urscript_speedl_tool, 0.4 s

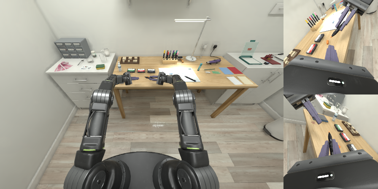R 92 593 766, -72 40 58, 26 -62 74, 15. L -44 593 760, 72 41 56, 22 62 -75, 0. Camera 682, 0 74 67, 100 0 0

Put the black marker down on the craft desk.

speedl(in_tool([0.030, 0.000, 0.053, -0.12, -0.15, 0.40]), a=5) # right
rq_move(254) # right
speedl(in_tool([0.002, 0.001, -0.151, 0.08, -0.07, -0.20]), a=5) # left
rq_move(165) # left
